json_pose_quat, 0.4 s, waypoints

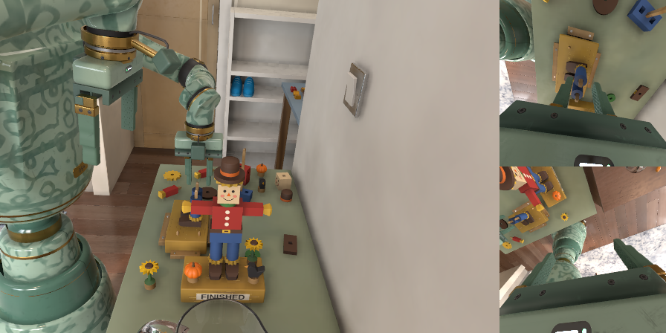R 361 -243 394, -9 0 -100, 0 -100 0, 110. L 419 71 149, 1 -2 -100, 99 17 1, 37. Base. Camera 604 -717 635, -7 88 -48, 99 12 8
{"right": {"position": [0.361, -0.243, 0.394], "rotation": [0.001, -0.999, -0.001, 0.044], "gripper": 0.110}, "left": {"position": [0.419, 0.071, 0.149], "rotation": [0.009, 0.646, 0.764, -0.003], "gripper": 0.037}, "base": [0.000, 0.000, 0.000]}

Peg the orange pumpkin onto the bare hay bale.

{"left": {"position": [0.456, 0.129, 0.185], "rotation": [0.007, 0.646, 0.764, -0.001], "gripper": 0.039}}
